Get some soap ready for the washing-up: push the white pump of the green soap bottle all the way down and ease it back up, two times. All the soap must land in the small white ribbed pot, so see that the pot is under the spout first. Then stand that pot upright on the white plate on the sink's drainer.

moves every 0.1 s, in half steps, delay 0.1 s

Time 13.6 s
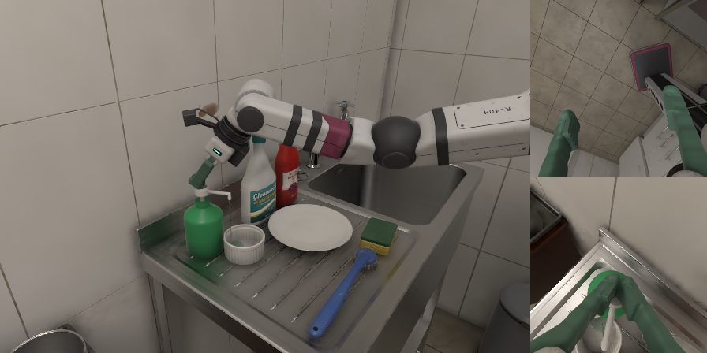C525 R468583414443581513521500598000e555550387 L587533234499600500490500599100e639477208

hold
hold
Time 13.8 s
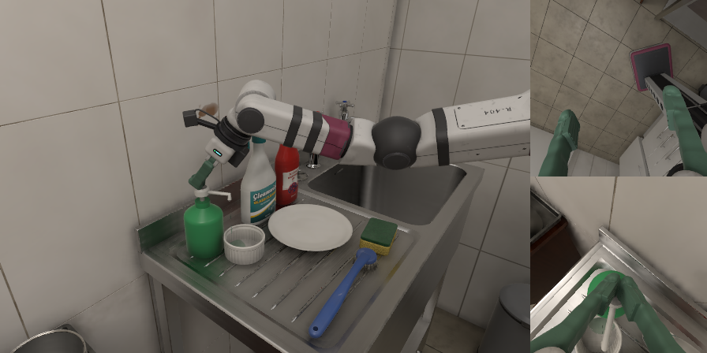C525 R468584414443581513521500598000e555550387 L587533234499600500490500599100e639477208

hold
hold
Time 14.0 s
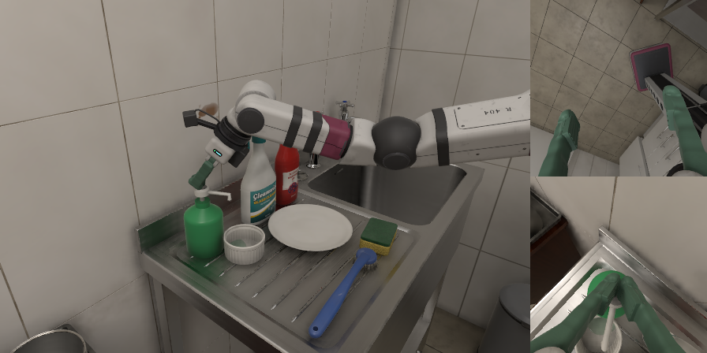C525 R468584414443581513521500598000e555550387 L587533234499600500490500599100e639477208

hold
hold
